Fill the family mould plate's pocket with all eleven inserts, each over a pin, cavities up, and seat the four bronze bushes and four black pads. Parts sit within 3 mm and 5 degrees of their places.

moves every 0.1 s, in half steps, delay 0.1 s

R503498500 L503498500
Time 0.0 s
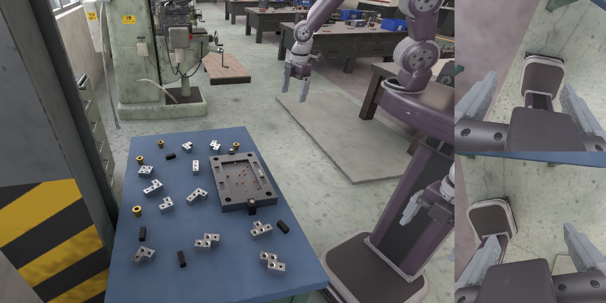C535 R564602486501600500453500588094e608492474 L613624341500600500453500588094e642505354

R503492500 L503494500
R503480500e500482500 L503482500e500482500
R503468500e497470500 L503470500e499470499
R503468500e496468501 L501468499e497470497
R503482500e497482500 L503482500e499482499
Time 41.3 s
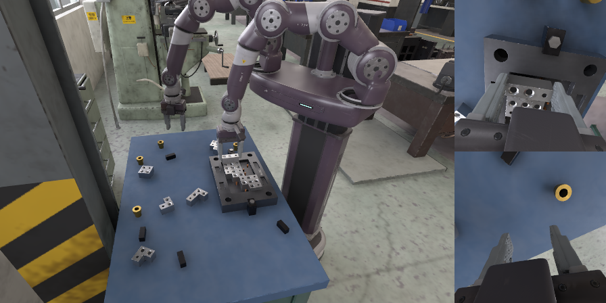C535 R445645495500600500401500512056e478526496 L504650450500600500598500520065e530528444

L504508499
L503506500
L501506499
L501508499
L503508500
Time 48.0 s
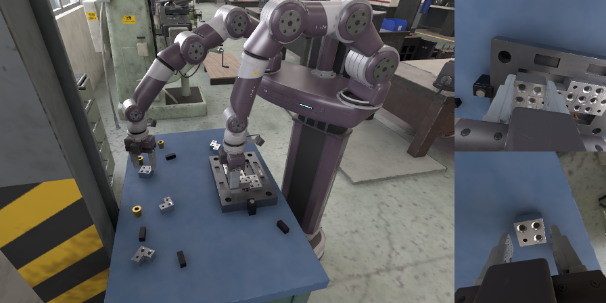C535 R423655440500600500401500512056e470552465 L505647412500600500479500598043e531525417

L506506500
L504506501
L504506501
L503506503
L504506504
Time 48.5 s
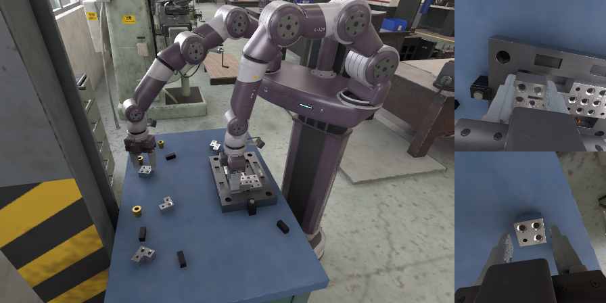C535 R423655440500600500401500512056e470552465 L506650412500600500479500598043e531527417

L503506503
L503506500
L503506500
L503506500
L503508500
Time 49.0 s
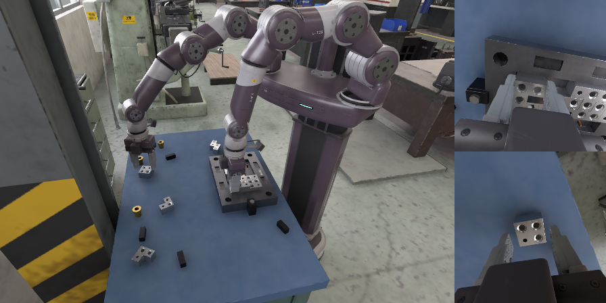C535 R423655440500600500401500512056e470552465 L506652413500600500479500598043e530529417

L503508500
L503508500
L503504500
hold
hold
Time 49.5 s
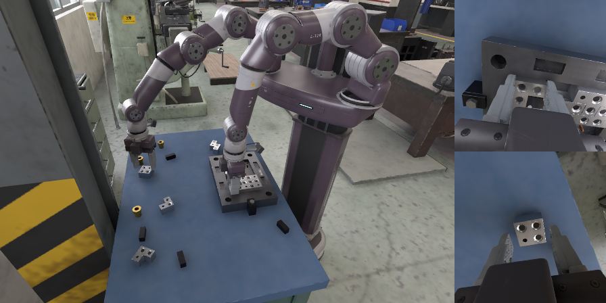C535 R423655440500600500401500512056e470552465 L506654413500600500479500598043e529531417

R503508500 L503500500500500500510
R501518501 L503500500500500500505
R501524501 L503496500
R501518501 L503490500
R503510500 L504474499
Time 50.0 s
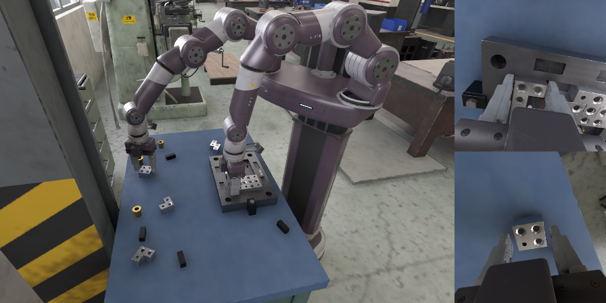C535 R423659440500600500401500512056e470557465 L506654413501600500479500598048e530531417

R503502500500500500460 L510460493500498500486
R503496500500500500460 L531456477500494500500
R503496500499500501460 L557464458500490500500
R503494500499500501490 L583478438500486500500
R503494500500500500490 L599492424500484500500
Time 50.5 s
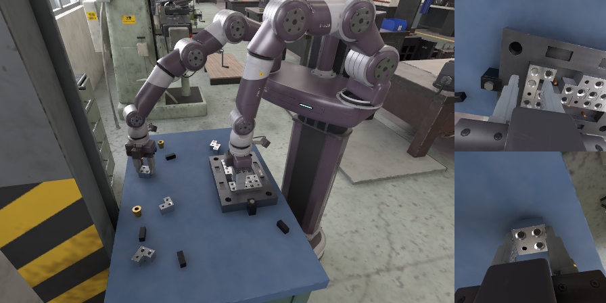C535 R423660440500600500401500512043e470557465 L514645407500600500474500597034e536521410

R501496499500500500490 L608500418500482500500
R504492499 L611500418500482500500
R517474497 L611500418499482499500
R535448495500502500500 L611500418499482499500
R572420489500504500500 L612500417500482500500e584500423
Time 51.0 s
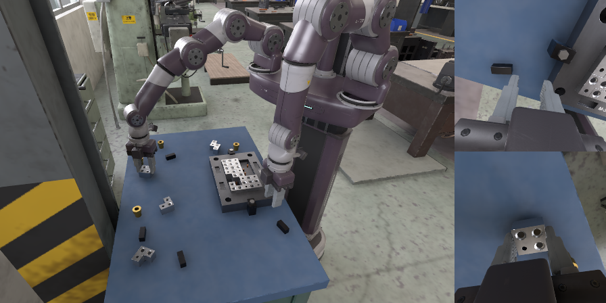C535 R425658440500600500401500512043e472551464 L541645385500600500459500591034e552518389

R607406485500506500500 L611500415500482500500e598504437
R630426481501508499500e573402488 L609498414500482500500e603504446
R641460481501508496500e576434485 L608498415500482500500e603506452
R641484481501508496500e570454479 L604496417500482500500e562504479
R638494481500508497500 L597496421500482500500
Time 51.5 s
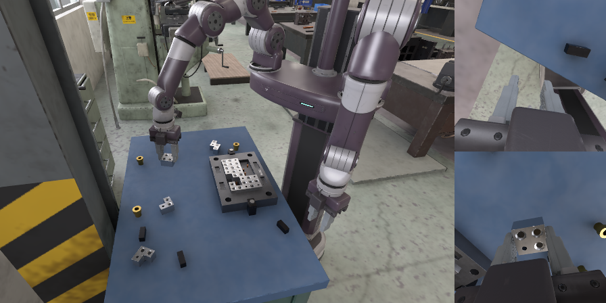C535 R455642435499600500402499519043e490527461 L569645364500600500445500583034e577519373

R640498483500510497500 L577498441500486500500
R641496481500510497500 L550498460497492500500
R641496481500508497500 L527498481499496499500
R640498483500508497500
R637498483500508497500
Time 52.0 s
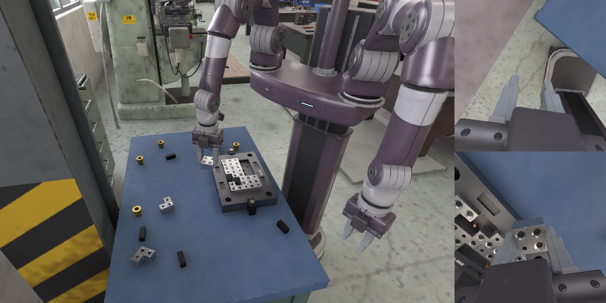C535 R491641430499600500404499527043e509521454 L583645352499600501438499578034e587520368

R630498484500508497500
R599498487499506499500
R566498495
R533496498500502497500
hold
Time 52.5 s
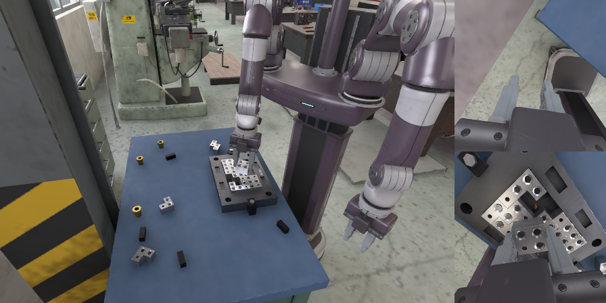C535 R517642426499600500405499531043e523519451 L583645352500600501438499578034e587520369

hold
hold
hold
hold
L500498506
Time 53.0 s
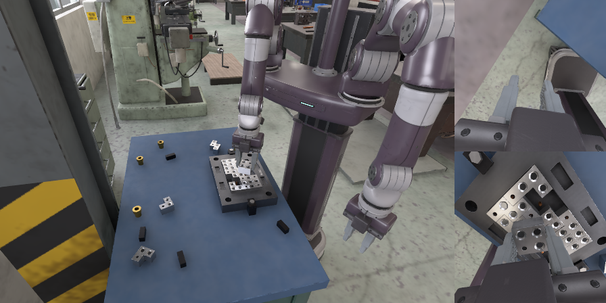C535 R517641426500600501405500532043e523519451 L583645352500600501438499578034e587520368

R499498504
hold
hold
hold
B500501498
B500503492
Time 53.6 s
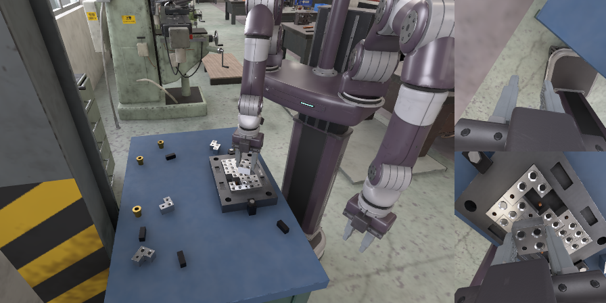C535 R517642426500600501405500532043e523519451 L583645352500600501438499578034e587520368

B500507482
B500511472
B501514462
L501498501 B501517454
B501521446
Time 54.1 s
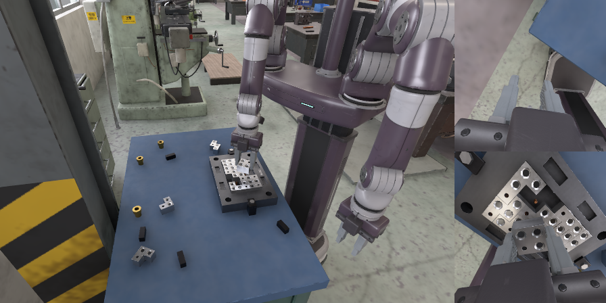C535 R516642429500600501409500541043e524519453 L574645349500600500445500584034e579520364

B501524439
B502526432
B502528426
B502530422
B502531419
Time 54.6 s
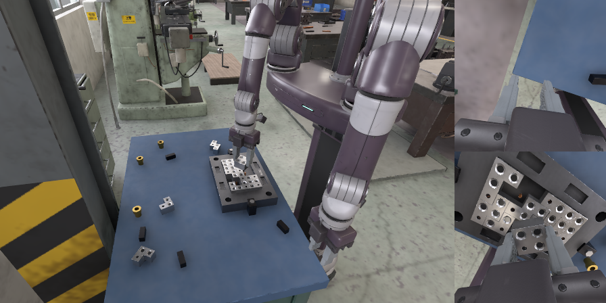C535 R514642434500600501421500562043e528519455 L552645343500600501467500594034e559520356

B503531417
B503531416
L500498503 B503532417
B502531418
B502530421
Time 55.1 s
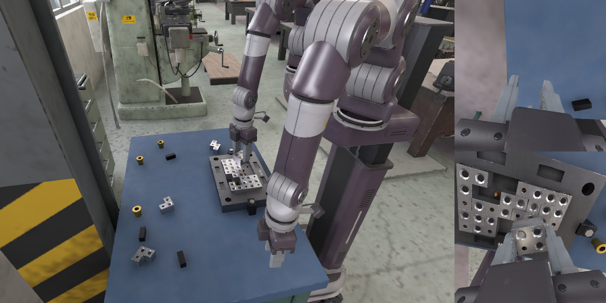C535 R514642441500600500443500582043e534519458 L522645343500600500497500600034e533520353

B502529425
B502527430
B502524436
B501522443
B501519450
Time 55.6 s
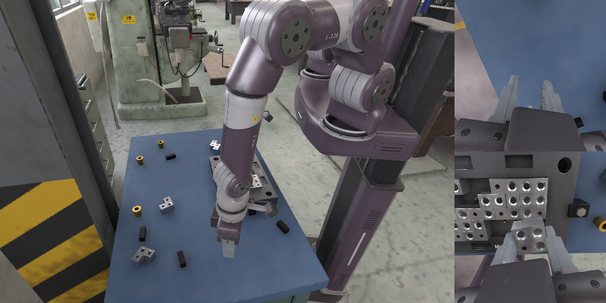C535 R515642447501600500466500594043e539519458 L498645350500600500523499597034e512520357

B501516458
B500512468
B500508478
B500505487
hold
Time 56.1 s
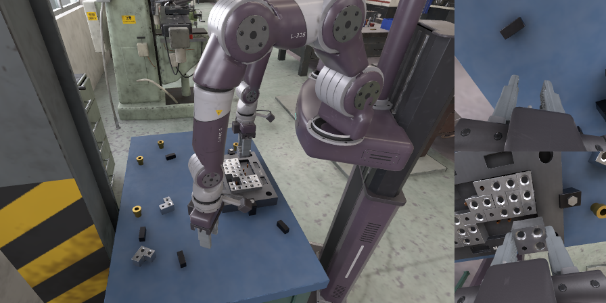C535 R517642450501600500478500598043e541519458 L488645355500600500534499594034e504520360

hold
hold
R503506491500498500500
R503516483500496500500
R503522480500496500500
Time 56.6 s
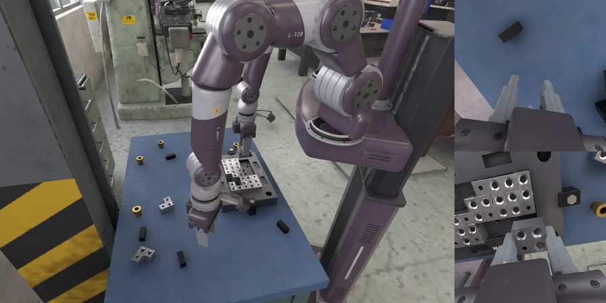C535 R517643449501600501478500598043e540521456 L488645356500600500535500594034e504520360

R501518482499496501500
R503510489
R504502496500498500500
hold
hold
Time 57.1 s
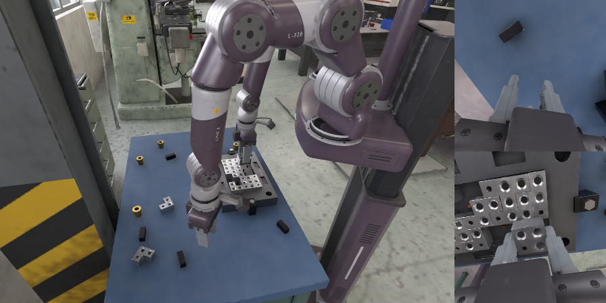C535 R517647446501600501475500597043e540524454 L488645356500600500535500594034e504520360

R507496513499504501500
R512494522499506501500
R510494518500504500500
hold
hold
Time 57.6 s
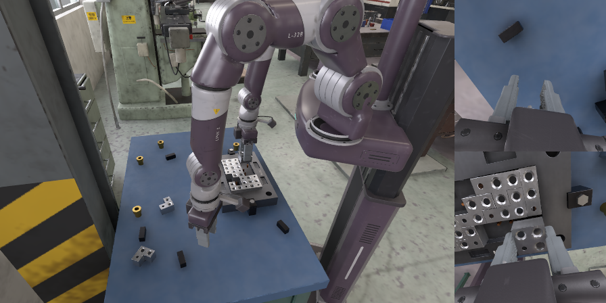C535 R518647449500600500478500598043e540523456 L488645356500600500535500594034e504520360

hold
R501500501
R501504501
R503506503
R503506503
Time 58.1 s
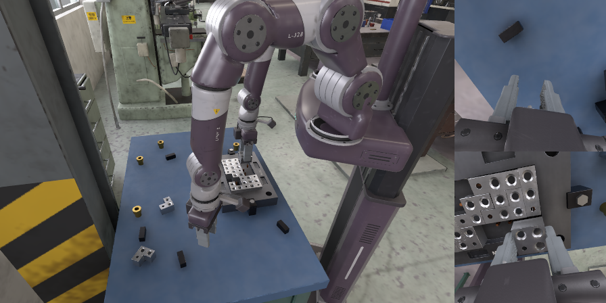C535 R518648449501600500478500598043e539524456 L488645356500600500535499594034e504520360

R501506501
R501506499
R501508499
R500508500
R500506500
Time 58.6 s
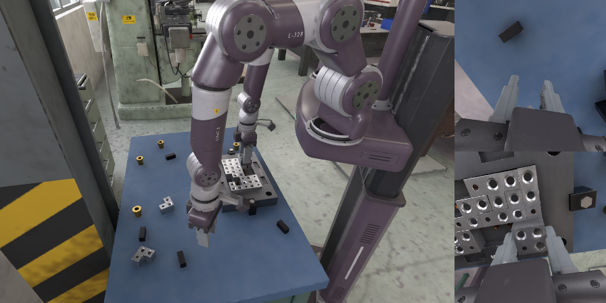C535 R518651448501600500478500598043e538527455 L488645356500600500535499594034e504520360

R501506501
R501506501
R503506503
R503508503
R503508503
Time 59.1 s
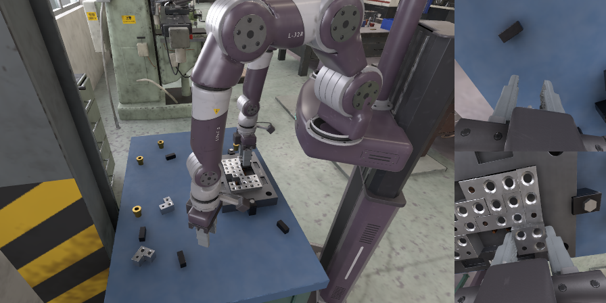C535 R518653449500600500478500598043e537529455 L488645356500600500535499594034e504520360

R503508503
R503504503
hold
hold
R503502503500502500510
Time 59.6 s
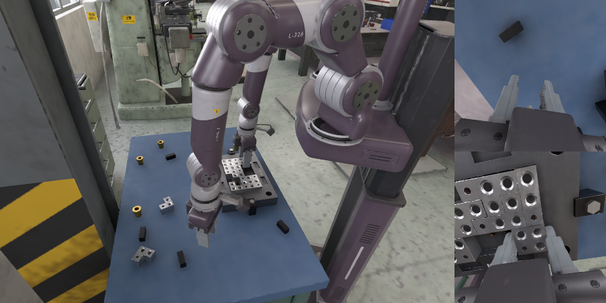C535 R518655449500600500478500598043e537530455 L488645355500600500535499594034e504520360

R501500501500502500505
R501498501500500500500
R501490501
R500474503500498500500
R494460509500492500508
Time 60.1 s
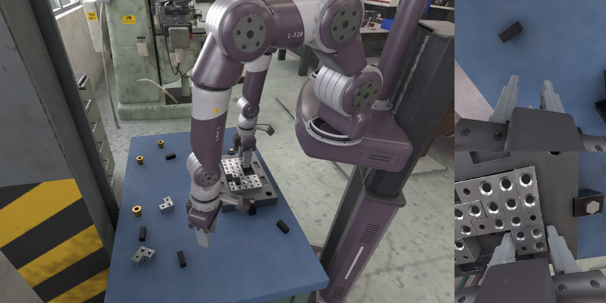C535 R518654449501600500478500598048e537529455 L488645356500600500535499594034e504520360

R474462533500470500500
R450476557500446500500
R426488582500424500500
R411498597500408500500
R407512604501402501500
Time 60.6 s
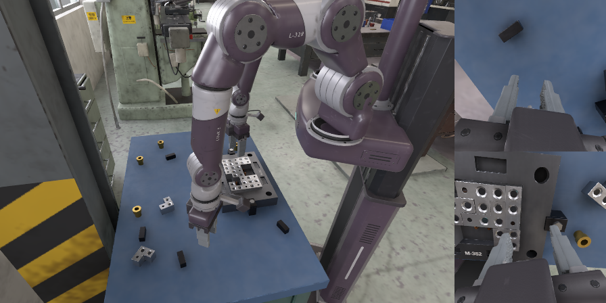C535 R505647462501600499439501579056e532527467 L488645356500600500535499594034e504520360

R412524599503408503500
R433534577503428503500
R455538551503452503500
R481526526501476501500
R496510510501492501500
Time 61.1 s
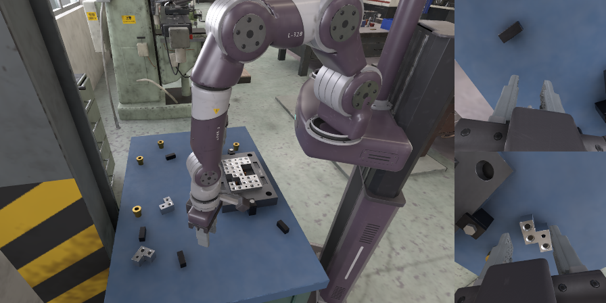C535 R487655481501600499404501526056e524539478 L488645356500600500535500594034e504520360

hold
hold
R504502504501504501500
R504508507501506501500
R504516507
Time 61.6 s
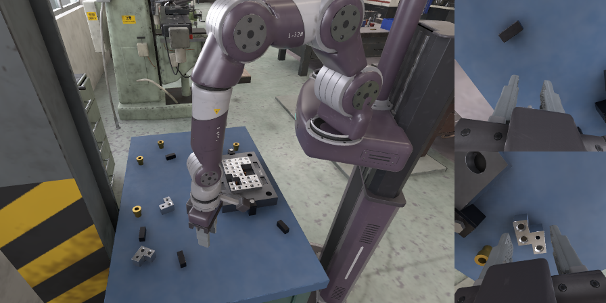C535 R488656482500600500404500527056e524540478 L488645356500600500535499594034e504520360

R503520503500502500500
R504514501
R501504501499500501460
R503500500499500501460
R503498500500500500460
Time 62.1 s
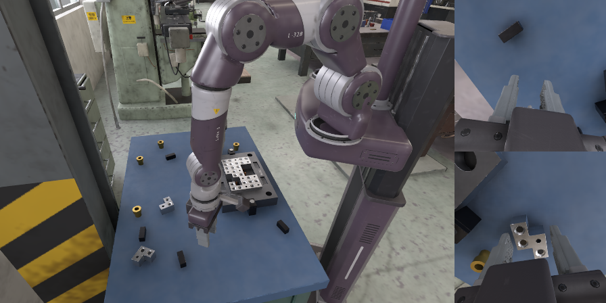C535 R488659482500600500404500528043e524542479 L488645356500600500535500594034e504520360

R501498501500500500490
R501498501500500500490
R501498501500500500490
R503494500500502500500
R506476491500510500500
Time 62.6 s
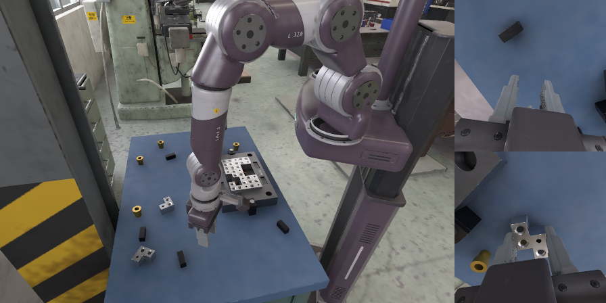C535 R488659482501600500404500528043e524542479 L488645356500600500535500594034e504520360

R508452480500524500500
R514426460499548501500
R521412442499572501500
R525430429500588500500
R526462422499594499500
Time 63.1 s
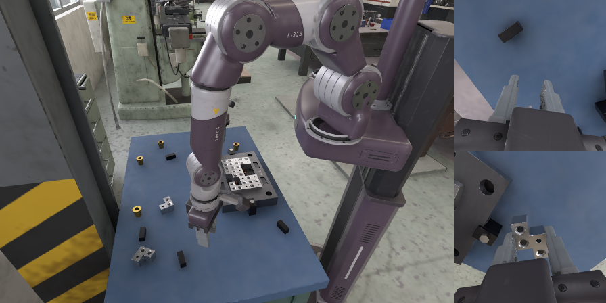C535 R491644473499600500423499564043e529526471 L488645356500600500535499594034e504520360

R526488422497596500500e518488453
R525494423496598501500e518496453
R527496423496598501500e516496455
R527494420496598501500e515494453
R527496420496596501500e515498453
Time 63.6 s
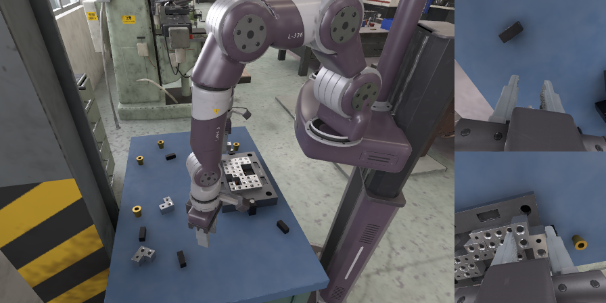C535 R497642452499600500501500600043e534524458 L488645356500600500535500594034e504520360

R526496422494596503500e516498455
R526496422493596501500e518500456
R526496422493596501500e518500456
R527498423490596502500e518502456
R525500426490590502500e519506460 Le497500497
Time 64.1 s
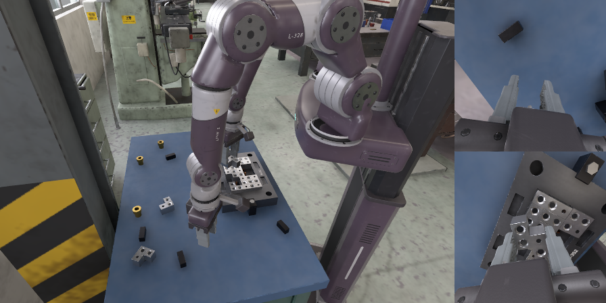C535 R504642432496600499577504563043e538524447 L488645356500600500535500594034e504520360

R519510443493570501500
R514518463494546500500
R508512483496524501500
R504502496
hold
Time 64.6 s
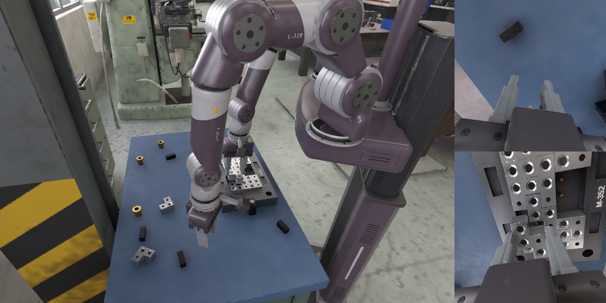C535 R507645421494600497597507522043e540527441 L488645355500600500535499594034e503520360

hold
hold
R499500501
R497504503
R499506504
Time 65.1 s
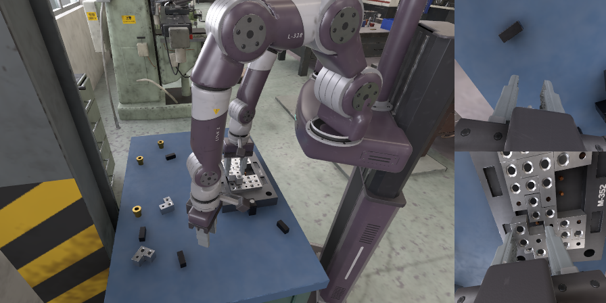C535 R507646421494600497597506522043e540528441 L488645355500600500535499594034e503520360

R500504503
R504502504500502500500
R507498507
R509498508500500500500
R506498506
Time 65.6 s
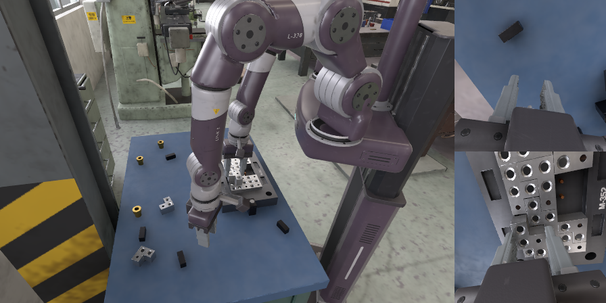C535 R507647422494600496597507521043e539529442 L488645355500600500535499594034e503520360

R503500503501500499500
R501502501503500494500
R503506500504500493500
R503510500503500494500
R501510499503500494500
